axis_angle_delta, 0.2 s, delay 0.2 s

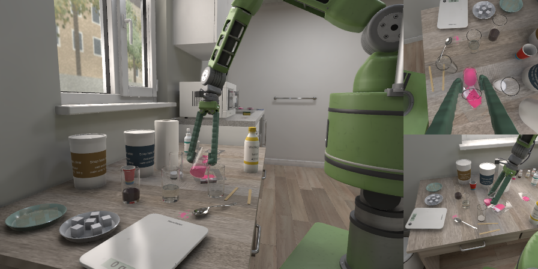R 570 254 865, -11 34 -93, 95 31 0, 57. Camera 0 940 1084, 63 -76 -14, -77 -64 1

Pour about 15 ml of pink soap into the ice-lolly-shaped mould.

position: -0.1 0.2 -0.3; rotation: 0.80 0.51 0.32 0.4; gripper: 4.8
